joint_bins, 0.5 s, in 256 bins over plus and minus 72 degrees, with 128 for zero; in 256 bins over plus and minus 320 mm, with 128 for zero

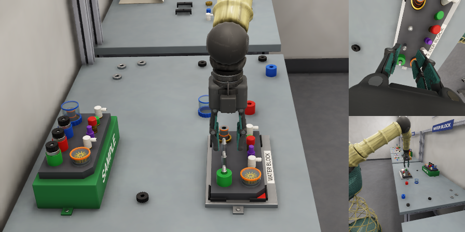R joints 123 15 44 92 -54 -58 -10, 791 -14 981, 1 1 -100, -89 45 0, 39. Torso joints 639. Camera 1275 919 1684, -31 -80 -52, -92 39 -5

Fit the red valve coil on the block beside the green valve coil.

140 147 117 157 118 136 132 117 128
